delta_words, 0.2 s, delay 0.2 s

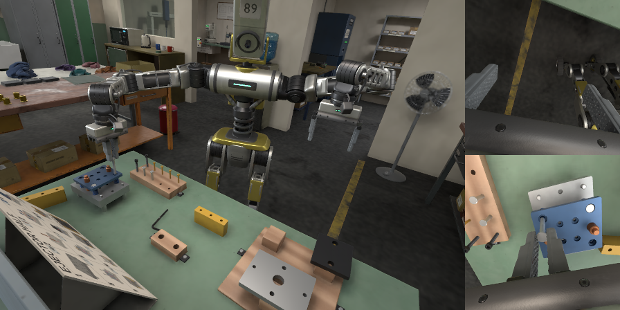R -369 426 718, 0 100 0, -50 0 -86, 12. L 332 298 689, 0 100 0, -88 0 48, 110. Base. Camera 590, 4 47 88, 100 -9 0

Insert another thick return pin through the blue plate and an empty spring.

R left 1 down 8 tipaway 0 close 12 L right 0 B500500500
